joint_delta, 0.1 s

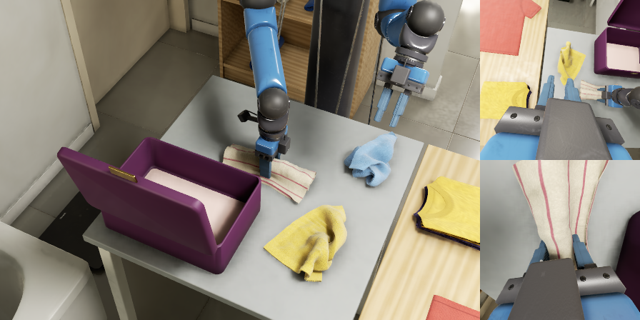R joints -36 24 54 0 -78 -57, 471 69 17, 0 0 -100, 100 5 0, 48. L joints 27 -4 137 17 -96 -20, 463 338 309, 64 0 -77, -1 -100 0, 24. Torso joints 774. Base. Camera 1448 541 1225, -58 -34 -74, -50 87 0

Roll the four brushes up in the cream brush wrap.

R499490524497489502498 B500500500
